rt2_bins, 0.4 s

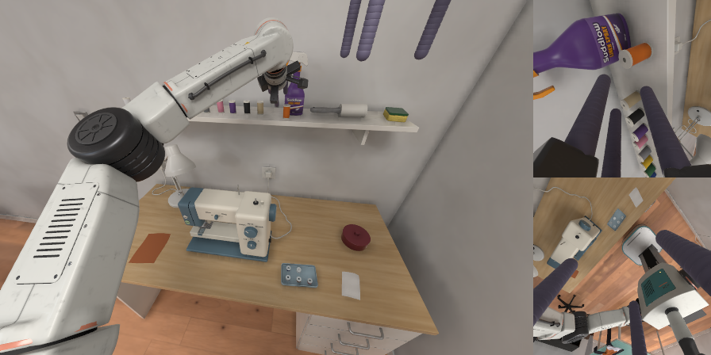R 504 -106 792, 0 0 -100, 0 -100 0, 116. L 859 75 651, 79 0 -62, -62 0 -79, 48. Camera 144 13 794, 80 12 -59, 14 -99 0

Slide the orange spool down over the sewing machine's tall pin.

0 127 127 128 128 128 128 0 117 100 127 128 128 128 150
